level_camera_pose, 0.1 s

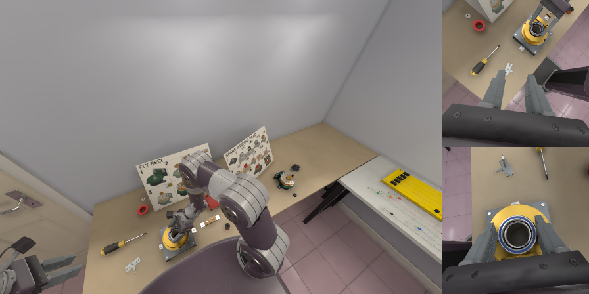R -226 786 230, -59 75 -29, -45 -1 89, 64. L -433 545 72, 29 87 41, 83 -1 -55, 35. Base. Camera 886, 0 69 73, 100 0 0
R443697307441575471455499589064 L392636268529587541583499445035 B500500500

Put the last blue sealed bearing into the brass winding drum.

R443698307441575471455499589054
